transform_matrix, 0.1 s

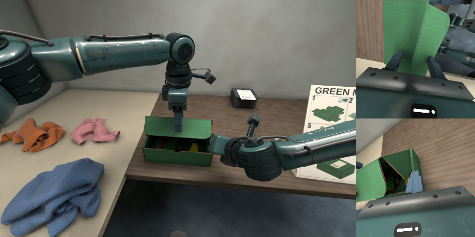R 469 -131 103, 81 10 -58, -8 -96 -28, 0. L 494 -3 172, 0 -1 -100, -100 8 0, 64. Base. Head 0 36. Camera 117 0 453, 81 0 -59, 0 -100 0
right matrix: 0.584 -0.076 0.808 0.469 -0.267 -0.958 0.103 -0.131 0.767 -0.275 -0.580 0.103; gripper: 0.000
left matrix: -0.077 -0.997 0.002 0.494 -0.997 0.077 -0.015 -0.003 0.014 -0.003 -1.000 0.172; gripper: 0.064
base: 0.000 0.000 0.000
head: 0.002 0.627

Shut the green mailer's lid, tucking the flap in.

right matrix: 0.616 -0.083 0.783 0.475 -0.290 -0.949 0.127 -0.127 0.733 -0.305 -0.608 0.100
left matrix: -0.077 -0.997 0.003 0.494 -0.997 0.076 -0.015 -0.003 0.014 -0.004 -1.000 0.172
